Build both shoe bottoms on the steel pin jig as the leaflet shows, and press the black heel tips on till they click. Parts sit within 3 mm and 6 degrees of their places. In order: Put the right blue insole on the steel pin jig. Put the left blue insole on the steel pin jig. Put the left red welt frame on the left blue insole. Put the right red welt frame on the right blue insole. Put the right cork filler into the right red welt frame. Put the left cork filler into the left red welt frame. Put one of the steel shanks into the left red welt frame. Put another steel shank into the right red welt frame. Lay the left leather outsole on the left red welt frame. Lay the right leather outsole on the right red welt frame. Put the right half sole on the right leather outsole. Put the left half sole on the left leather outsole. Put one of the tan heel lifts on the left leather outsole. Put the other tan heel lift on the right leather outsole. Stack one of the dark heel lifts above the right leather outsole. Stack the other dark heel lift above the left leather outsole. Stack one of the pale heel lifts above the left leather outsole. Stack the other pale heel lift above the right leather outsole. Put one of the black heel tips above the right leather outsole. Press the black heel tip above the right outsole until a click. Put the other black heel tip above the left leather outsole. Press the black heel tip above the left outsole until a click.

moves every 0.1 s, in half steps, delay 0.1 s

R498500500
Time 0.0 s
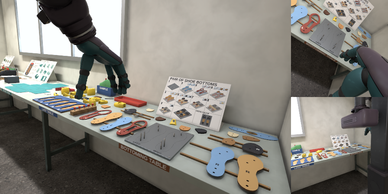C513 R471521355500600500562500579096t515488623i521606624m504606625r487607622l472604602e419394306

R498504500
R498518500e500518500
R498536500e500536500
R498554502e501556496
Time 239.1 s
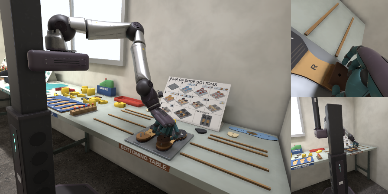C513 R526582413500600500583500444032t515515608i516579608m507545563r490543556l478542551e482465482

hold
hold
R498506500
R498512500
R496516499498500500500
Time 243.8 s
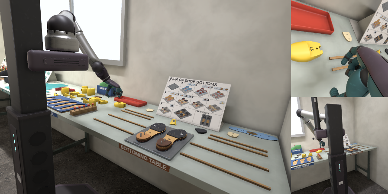C513 R444569540500600499596500529038t515510614i515583615m507543574r490540566l479539560e367446527

R425498613500476502500
R426500611502476500500
R426500611502476500500
R426498611502476500500
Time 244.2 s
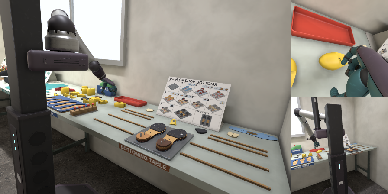C513 R431569560499600499591501543038t515510614i515583615m507543574r490540566l479539560e359447524

R427496614500476500500
R427498614500476500500
R426498611500476500500
R426498611502478500500e501522506
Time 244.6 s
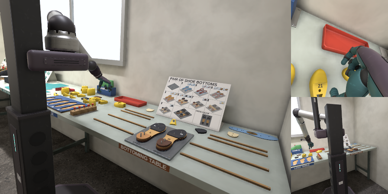C513 R418569580500600499583501555038t515510614i515583615m507543574r490540566l479539560e356450523

R426498611502478500500
R428498612502476500500
R428498612502476500500
R426500611502476500500
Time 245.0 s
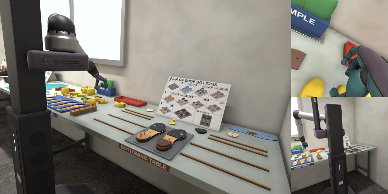C513 R405569600500600499575501566038t515510614i515583615m507543574r490540566l479539560e358454525

R434522601502478500500
R444546584502482500500
R465574552
R483582523
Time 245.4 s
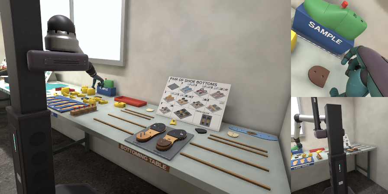C513 R394574617500600499566501575038t515510614i515583615m507543574r490540566l479539560e362467529

R495562503
R500532498
hold
hold
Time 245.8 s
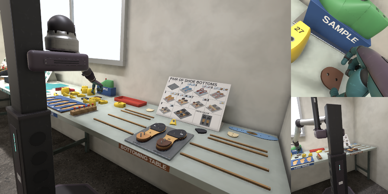C513 R393584619500600499566501575038t515510614i515583615m507543574r490540566l479539560e363475530

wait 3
R501498496
R503498495
hold
hold
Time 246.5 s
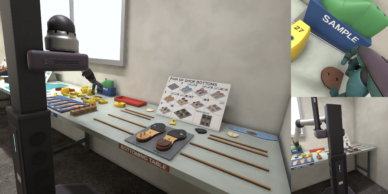C513 R393584618500600500566500575038t515510614i515583615m507543574r490540566l479539560e363475530

hold
R500516502
R497532504500504500500
R499542504
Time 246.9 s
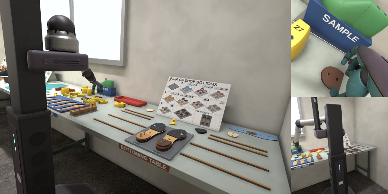C513 R393587619500600500566500575038t515510614i515583615m507543574r490540566l479539560e364477530

R500536500
R500526498
R501518496
R500510498
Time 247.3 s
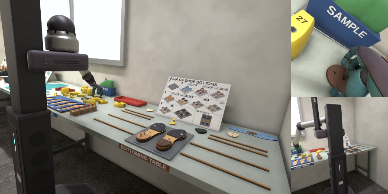C513 R393592619500600499567501574038t515510614i515583615m507543574r490540566l479539560e365483530

hold
hold
R501504496
Rt501501500i501501500
Rt501506493i501495493
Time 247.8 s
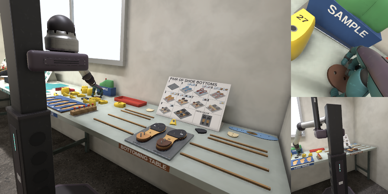C513 R393592619500600500567501574038t515510614i515583614m507543574r490540566l479539560e365484530

hold
Ri501495495
R500496498500500500500t500499502i500500501
Rt500501503i500498501m500500499r500500499l500500499
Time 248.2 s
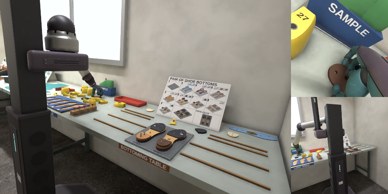C513 R393593619500600499567501574031t516515608i516578608m507543574r490540566l479539560e365484530

Rt500502503i500497501m500500497r500500497l500500498
Rt500503500i500496499l500500497
Rt500503499m500500497r500500497
Rm500500497r500501497l501500498
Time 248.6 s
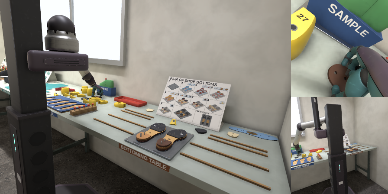C513 R393593620500600499567501574030t515515610i516578609m507544570r490540562l479539556e366484530

Rm500500497l500501498
hold
Rr500501499
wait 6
R501496496
hold
hold
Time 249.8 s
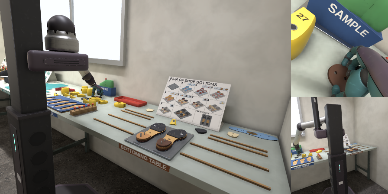C513 R393593619500600499567501574030t515515609i516578609m507544568r490541560l478540555e365484530

R500498498
Rt500504499
Ri500496499
Rt501505500i501495499m500500499r500500499l500500499
Ri501494498l500501499
Rt500507499i501493498m500501498r500501498l500501498
R500496498t500508498m500501498
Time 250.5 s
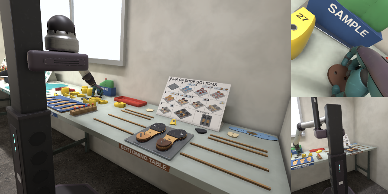C513 R393593619500600499567501574030t516515610i516577609m507544567r490541559l478541554e366484530

R500480498m500501498r499501498l500501498
R500458498t501507498i501494498m500500498r499501498
R498424498t500506499m500500498
R502400492t500505499i500495499l501500499
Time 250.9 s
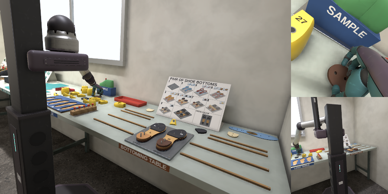C513 R393589620500600499567501574031t516515609i516577609m507545564r490543557l478542552e364478530

R514390474500496500500r500500499
R527398448500492500500i500496499l500500499
R546430418500482500500m500501499
R557464395500472500500t500504499
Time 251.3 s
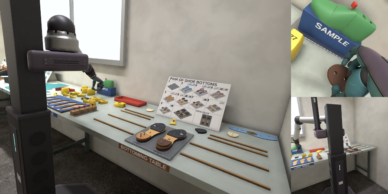C513 R396572615500600500565500576031t516515609i516577609m507545563r490543556l478542551e362458528

R566488381498468500500
R566496377498468500500
R567498375498468500500
R565500377500468502500
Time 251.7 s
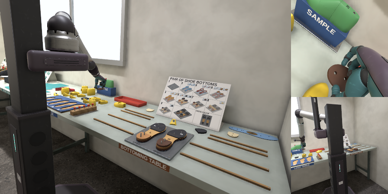C513 R407569595500600499550501587031t516515609i516577609m507546563r490543556l478542551e369444527

R565500377500470502500e568460508
R566498377500470502500e565472510
R565498377500470502500e563484511
R565498377500470502500e571492513
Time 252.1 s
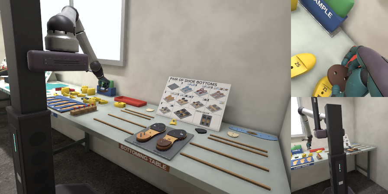C513 R419569574500600499533501595031t516515609i516577609m507546563r490543556l478542551e380438529

R565500377500470502500e572502515
R566500377500470500500
R568498377500470500500
R566500377500470500500
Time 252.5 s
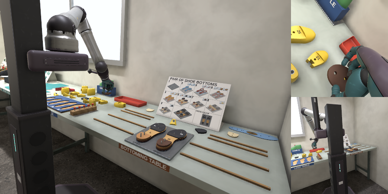C513 R430569553500600499515501599031t516515609i516577609m507546563r490543556l478542551e392439532

R566498377500470502500e589536516
R566500377500470502500e591546515
R566500377500470502500e598550510
R567500375500470502500e603554505
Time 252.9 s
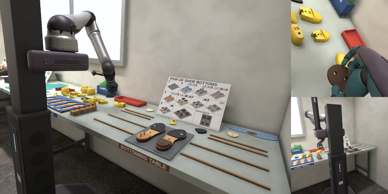C513 R442569532500600499497501600031t516515609i516577609m507546563r490543556l478542551e408446534

R567500375500470500500e605562497
R566500377500470500500e606564489
R566500377500470500500e608564482
R566498377500470502500e608564473
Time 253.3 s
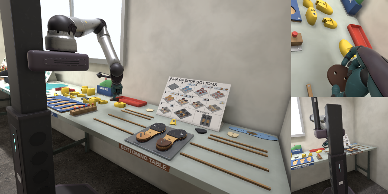C513 R453569511501600499479501598031t516515609i516577609m507546563r490543556l478542551e427457533

R566500377498470502500e605562465
R566500377498470502500e601566458
R566500377500470500500e598564451
R566500377500470500500
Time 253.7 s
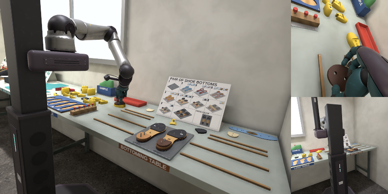C513 R465569490500600499461501592031t516515609i516577609m507546563r490543556l478542551e445468526

R566500377500470500500
R566498379500470500500e593534425
R566500379500470500500e593518415
R566500379498470500500
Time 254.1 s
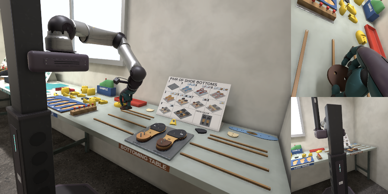C513 R477569469500600500445501584031t516515609i516577609m507546563r490543556l478542551e461475514

R566500379498470500500e581508405
R564500379498470500500e573506403
R566498379500470500500
R566498379500470500500
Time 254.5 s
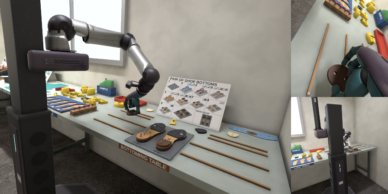C513 R488569449500600500431501572031t516515609i516577609m507546563r490543556l478542551e475477497

R563504382500470500500
R557516391498470498500
R539544422
R521564457498490498500
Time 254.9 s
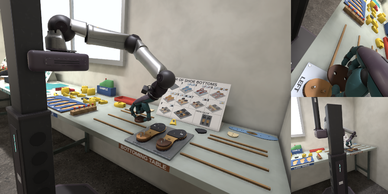C513 R499571429500600500419500559031t516515609i516577609m507546563r490543556l478542551e482483481

R505558485
hold
hold
R498500500
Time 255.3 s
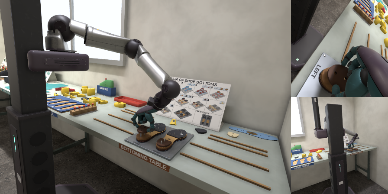C513 R501579425501600499418501557031t516515609i516577609m507546563r490543556l478542551e483487477

hold
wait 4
R496500501
R495500503
hold
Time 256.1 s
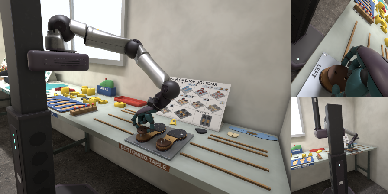C513 R501579425501600499418501557031t516515609i516577609m507546563r490543556l478542551e482487477

hold
hold
R498498500495500503500
R498498500489502506500
R498498500486502507500
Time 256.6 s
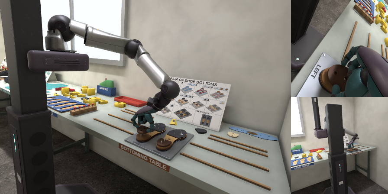C513 R501579425500600498418501557031t516515609i516577609m507546563r490543556l478542551e482488478

R498496500487502505500
R498496500491502504500
R498498500
R498500500498500502500
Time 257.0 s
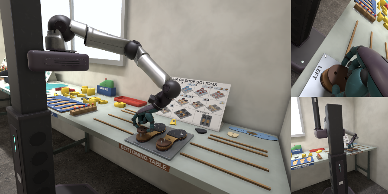C513 R501579425496600491418503558031t516515609i516577609m507546563r490543556l478542551e481488480

hold
R498498500
hold
hold
R498502500
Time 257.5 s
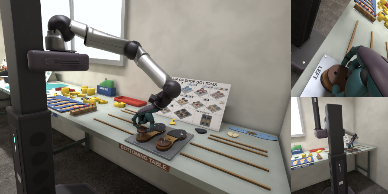C513 R501579425496599490418502558031t516515609i516577609m507546563r490543556l478542551e481489480

R498506500
R498508500
R498508500
R498508500
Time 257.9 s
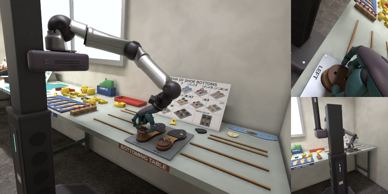C513 R501580425496599490418502558031t516515609i516577609m507546563r490543556l478542551e481489479

R498510500
hold
hold
hold
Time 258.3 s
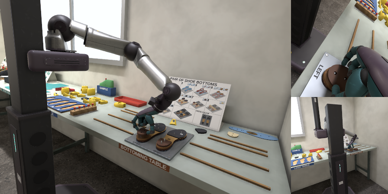C513 R501582425496599490418502558031t516515609i516577609m507546563r490543556l478542551e481490479

hold
R496506499
R496512499498500500500
R496518499498500502500
R498516500498500502500
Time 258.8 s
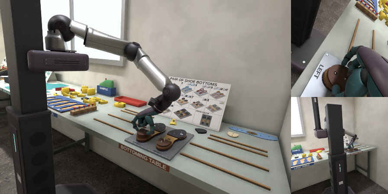C513 R501583425496599489418503558031t516515609i516577609m507546563r490543556l478542551e481491479

R498512500
hold
hold
hold
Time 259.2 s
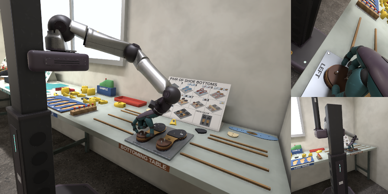C513 R501585425495599489418503558031t516515609i516577609m507546563r490543556l478542551e481492478

R498496500t500503499i501497499
R498494500t500501500i500499500
R498492500t500499502i500501502
R498492500t499497505i499503505
R498490500t500497505i499504506m500500501r500500501l500500501
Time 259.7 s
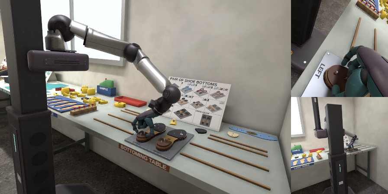C513 R501585425495599489418503558033t515514611i516579611m507546563r490543556l478542551e481492478

R498484502t500497503i500503504m500499505r500500503l501498504
R498458508i500502501m500499506r500499503l500499503
R500432518500504500500t500499499m500500506r500498506l501498505e495466532
R500434537498526500500m500500506r500499504l500500503
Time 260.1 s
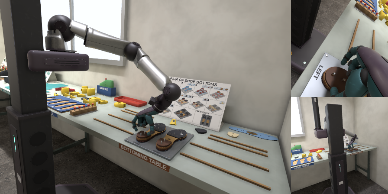C513 R501579426495599489419503558037t515512614i515582615m507545568r490541560l478540555e481488481

R500454557498550500500m500499505r500500504l500500503
R502478578496572499500m500499504r500500502l501500502
R504490597496582499500r500500502l501500502
R504498607496586499500r500500502
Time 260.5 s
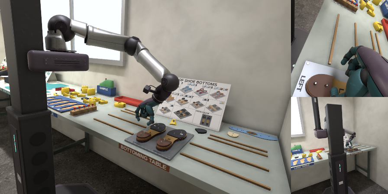C513 R502573438491599489445505583037t515511613i515582615m507544574r490541564l478540558e480481487

R506498609498588498500r500500502l500500501
R504498609498588498500r500499501l500499501
R504498609498590498500r500499501
R503498611496588497500e457448567
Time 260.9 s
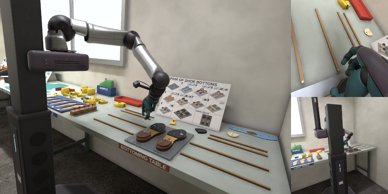C513 R503573458487599492494507600037t515511613i515582615m507544574r490540566l478539559e476472495

R505498611496588497500e448448573
R507498614496588497500e439446575
R508498616496588497500e431442576
R512498621497588495500e418442579
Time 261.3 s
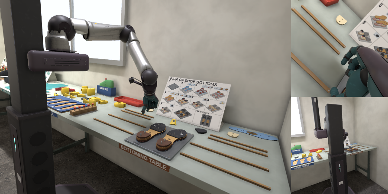C513 R504573478486599497546509588037t515511613i515582615m507544574r490540566l478539560e466462508

R513498623495588493500e406444578
R516498628493588492500e396448576
R516498630493586492500
R518498630493586492500
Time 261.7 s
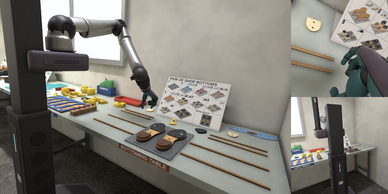C513 R507573500489599501584509553037t515511613i515582615m507544574r490540566l478539560e450453521

R520498631493586492500
R521498633493586492500
R521498635494586491500
R521498635494586491500
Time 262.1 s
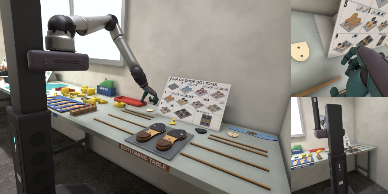C513 R511573523494600502600506503037t515511613i515582615m507544574r490540566l478539560e438447526

R519498633493584492500
R517506616493576494500e499554514
R513520595495566495500e512574511
R508546561496544497500e516588510
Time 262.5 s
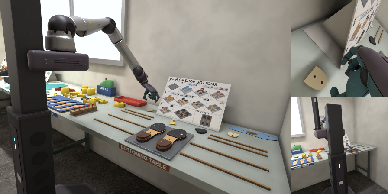C513 R514574544498600501591502458037t515511613i515582615m507544574r490540566l478539560e436455529

R505566534e517590506
R502556511
R502532502
hold
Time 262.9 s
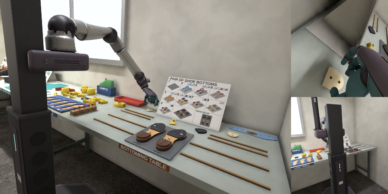C513 R515584548499600500586501449037t515511613i515582615m507544574r490540566l478539560e438466530

hold
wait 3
R503498496
hold
hold
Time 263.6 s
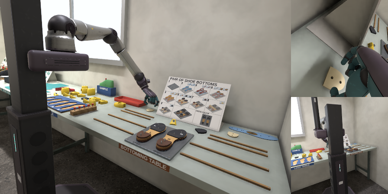C513 R515584548499600500586501449037t515511613i515582615m507544574r490540566l478539560e439466529

R501500496
hold
hold
R498518498500494500500
R496536497500490500500
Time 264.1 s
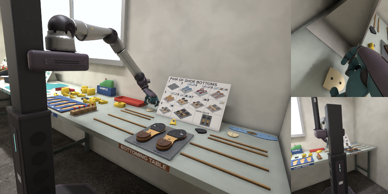C513 R515584548499600500586501450037t515511613i515582615m507544574r490540566l478539560e439467529

R496544497
R498536500
R498526498
R500518498
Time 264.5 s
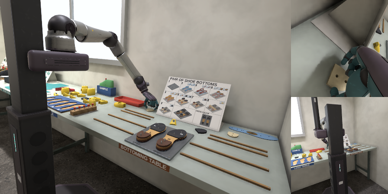C513 R515591548499600500588501453037t515511613i515582615m507544574r490540566l478539560e439473529

R500512498
hold
R498502498i500501500
hold
Rt501503496i501496494
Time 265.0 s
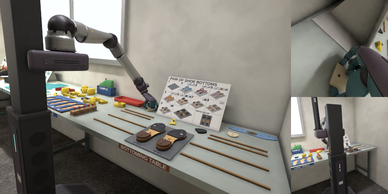C513 R515593548499600500588501453037t515511613i515582614m507544574r490540566l478539560e439474529

Rt501505494
Ri501496495
Rt500502498i501496498
Ri500499500
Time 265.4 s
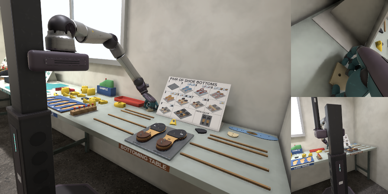C513 R515593548499600500588501453030t516516608i516578608m507544574r490540566l478539560e439474529

Rt500503500i500497500m500500499r500500499l501500499
Rt500505499i500496499m500500497r500500497l501500497
Rt500506499i500495499
Rt500507499m500500497r500500497
Ri501494499m500500497r500500497l501501497
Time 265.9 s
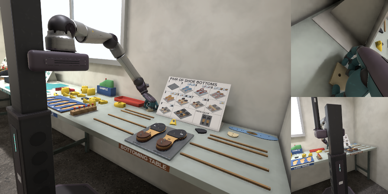C513 R515593548499600500588501453030t516516608i516578608m507544571r490540563l479539557e439474529

Rm500500497
Rm500500497r500500497
Rm500500497r500501497l500500498
hold
